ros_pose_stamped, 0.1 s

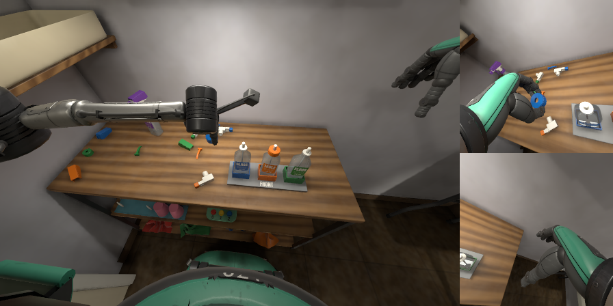R 477 -351 356, 0 -1 -100, 98 -18 0, 96, tips 15 -12 123, 21 106 124, 4 106 125, -13 107 122, -28 104 102. L 450 103 212, 13 -7 -99, -87 -49 -8, 28, tips 15 -25 124, 24 -68 125, 5 -69 125, -10 -43 56, -22 -42 51. Base. Camera 127 9 546, 62 8 -78, 11 -99 -1
right_pose: {position: {x: 0.4774, y: -0.3514, z: 0.3556}, orientation: {x: 0.767, y: 0.642, z: -0.001, w: 0.002}}
right_gripper: {position: 0.0960}
right_thumb: {thumb_x: 0.0150, thumb_y: -0.0120, thumb_z: 0.1231}
right_index: {index_x: 0.0211, index_y: 0.1056, index_z: 0.1242}
right_middle: {middle_x: 0.0040, middle_y: 0.1063, middle_z: 0.1253}
right_ring: {ring_x: -0.0125, ring_y: 0.1067, ring_z: 0.1216}
right_little: {little_x: -0.0281, little_y: 0.1044, little_z: 0.1022}
left_pose: {position: {x: 0.4501, y: 0.1027, z: 0.2117}, orientation: {x: -0.860, y: 0.504, z: -0.073, w: 0.003}}
left_gripper: {position: 0.0279}
left_thumb: {thumb_x: 0.0153, thumb_y: -0.0255, thumb_z: 0.1242}
left_index: {index_x: 0.0238, index_y: -0.0681, index_z: 0.1249}
left_middle: {middle_x: 0.0054, middle_y: -0.0686, middle_z: 0.1251}
left_ring: {ring_x: -0.0098, ring_y: -0.0434, ring_z: 0.0557}
left_little: {little_x: -0.0218, little_y: -0.0421, little_z: 0.0510}
base: {forward: 0.0000, left: 0.0000, turn_left: 0.000}

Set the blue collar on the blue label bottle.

right_pose: {position: {x: 0.4773, y: -0.3516, z: 0.3553}, orientation: {x: 0.767, y: 0.642, z: -0.001, w: 0.002}}
right_thumb: {thumb_x: 0.0149, thumb_y: -0.0120, thumb_z: 0.1231}
left_pose: {position: {x: 0.4497, y: 0.0396, z: 0.2272}, orientation: {x: -0.839, y: 0.543, z: -0.036, w: -0.002}}
left_gripper: {position: 0.0133}
left_thumb: {thumb_x: 0.0174, thumb_y: -0.0472, thumb_z: 0.1171}
left_index: {index_x: 0.0224, index_y: -0.0582, index_z: 0.1225}
left_middle: {middle_x: 0.0054, middle_y: -0.0577, middle_z: 0.1216}
left_ring: {ring_x: -0.0100, ring_y: -0.0431, ring_z: 0.0556}
left_little: {little_x: -0.0213, little_y: -0.0417, little_z: 0.0513}
